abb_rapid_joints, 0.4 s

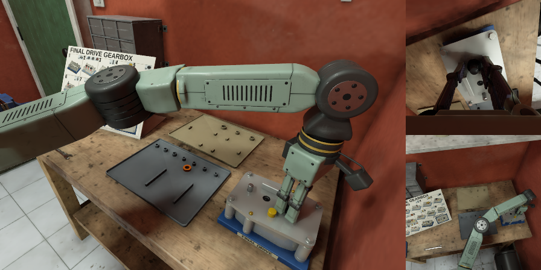R joints 32 106 92 50 76 98 34, 588 -558 93, 0 0 -100, -90 43 0, 36. Torso joints 615. Base. Camera 250 -512 432, 76 37 -54, 46 -89 4
MoveAbsJ [31.5,105.6,92.4,49.6,76.3,98.2,33.6], vmax, fine, tool0;
g_MoveTo 36.0;
Set_torso [615.3];
Set_base [0.0,0.0,0.0];

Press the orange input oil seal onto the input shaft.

MoveAbsJ [29.8,108.1,91.0,50.3,75.1,100.7,36.2], vmax, fine, tool0;
Set_base [0.2,-0.1,0.0];
